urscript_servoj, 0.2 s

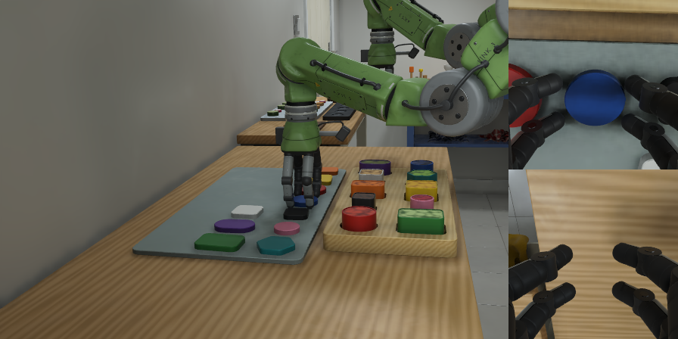R joints 45 -24 72 70 109 161 -27, 342 -459 138, 0 0 -100, -1 100 0, 31, tips 18 -24 147, 18 24 146, -18 24 146, -18 -24 146. L joints -26 3 24 80 129 136 65, 458 11 22, 0 0 -100, 0 100 0, 49, tips 19 33 146, 18 -33 146, -18 -33 146, -18 33 146. Torso joints 785. Base. Camera 244 1045 342, 28 -93 -24, -96 -27 -5
servoj([0.7871, -0.4193, 1.2502, 1.2215, 1.8975, 2.8095, -0.4683]) # right
rq_move(191) # right
set_thumb([0.018, -0.024, 0.147]) # right
set_index([0.018, 0.024, 0.146]) # right
set_middle([-0.018, 0.024, 0.146]) # right
set_ring([-0.018, -0.024, 0.146]) # right
servoj([-0.4560, 0.0477, 0.4259, 1.3912, 2.2573, 2.3664, 1.1425]) # left
rq_move(155) # left
set_thumb([0.019, 0.033, 0.146]) # left
set_index([0.018, -0.033, 0.146]) # left
set_middle([-0.018, -0.033, 0.146]) # left
set_ring([-0.018, 0.033, 0.146]) # left
set_torso([0.785])
set_base([0.000, 0.000, 0.0000])

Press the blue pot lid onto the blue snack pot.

servoj([0.7848, -0.4157, 1.2487, 1.2188, 1.8965, 2.8095, -0.4664]) # right
rq_move(190) # right
set_thumb([0.019, -0.023, 0.147]) # right
servoj([-0.4549, 0.0514, 0.4159, 1.3868, 2.2662, 2.3510, 1.1509]) # left
rq_move(167) # left
set_thumb([0.019, 0.029, 0.146]) # left
set_index([0.018, -0.027, 0.146]) # left
set_middle([-0.018, -0.028, 0.146]) # left
set_ring([-0.018, 0.027, 0.146]) # left
